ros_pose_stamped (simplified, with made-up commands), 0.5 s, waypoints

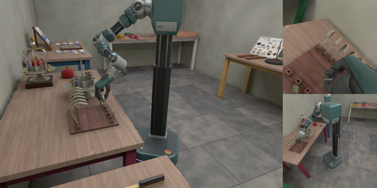R 484 -278 846, 1 -1 -100, 70 -71 2, 0, tips 15 39 124, 24 54 125, 7 54 125, -10 42 56, -22 41 51. Base. Camera 1393 114 1308, -90 -17 -40, -20 98 3
pose: {position: {x: 0.4838, y: -0.2781, z: 0.8459}, orientation: {x: 0.925, y: 0.381, z: 0.003, w: 0.009}}
gripper: {position: 0.0000}
thumb: {thumb_x: 0.0153, thumb_y: 0.0391, thumb_z: 0.1237}
index: {index_x: 0.0240, index_y: 0.0541, index_z: 0.1251}
middle: {middle_x: 0.0069, middle_y: 0.0540, middle_z: 0.1247}
ring: {ring_x: -0.0101, ring_y: 0.0419, ring_z: 0.0561}
little: {little_x: -0.0218, little_y: 0.0414, little_z: 0.0510}
base: {forward: 0.0000, left: 0.0000, turn_left: 0.000}

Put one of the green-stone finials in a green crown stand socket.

pose: {position: {x: 0.3328, y: -0.3793, z: 0.9076}, orientation: {x: 0.944, y: 0.330, z: 0.007, w: 0.021}}
thumb: {thumb_x: 0.0163, thumb_y: 0.0535, thumb_z: 0.1185}
index: {index_x: 0.0222, index_y: 0.0466, index_z: 0.1222}
middle: {middle_x: 0.0058, middle_y: 0.0475, middle_z: 0.1217}
ring: {ring_x: -0.0105, ring_y: 0.0415, ring_z: 0.0566}
little: {little_x: -0.0215, little_y: 0.0416, little_z: 0.0507}
base: {forward: 0.0000, left: -0.0001, turn_left: 0.000}
